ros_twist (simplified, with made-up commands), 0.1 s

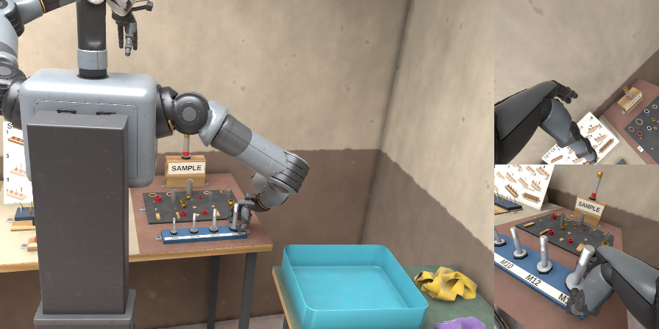R 412 -401 18, -10 37 -92, 96 27 0, 18, tips 17 22 108, 26 69 109, 6 45 66, -13 41 58. L 609 -21 575, 0 0 -100, -100 0 0, 96, tips 17 13 122, 29 -106 123, 6 -107 125, -18 -107 121. Camera -1084 -203 875, 92 -13 -38, -11 -99 9

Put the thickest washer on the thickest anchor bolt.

right_twist: {linear: {x: 0.000, y: 0.000, z: 0.000}, angular: {x: 0.00, y: 0.00, z: 0.00}}
right_gripper: {position: 0.003}
right_thumb: {thumb_x: 0.006, thumb_y: -0.013, thumb_z: 0.007}
right_index: {index_x: 0.000, index_y: 0.015, index_z: 0.013}
right_middle: {middle_x: 0.000, middle_y: 0.000, middle_z: 0.000}
right_ring: {ring_x: -0.001, ring_y: 0.009, ring_z: 0.000}
left_twist: {linear: {x: 0.000, y: 0.000, z: 0.000}, angular: {x: 0.00, y: 0.00, z: 0.00}}
left_gripper: {position: 0.096}
left_thumb: {thumb_x: 0.000, thumb_y: 0.000, thumb_z: 0.000}
left_index: {index_x: 0.000, index_y: 0.000, index_z: 0.000}
left_middle: {middle_x: 0.000, middle_y: 0.000, middle_z: 0.000}
left_ring: {ring_x: 0.000, ring_y: 0.000, ring_z: 0.000}
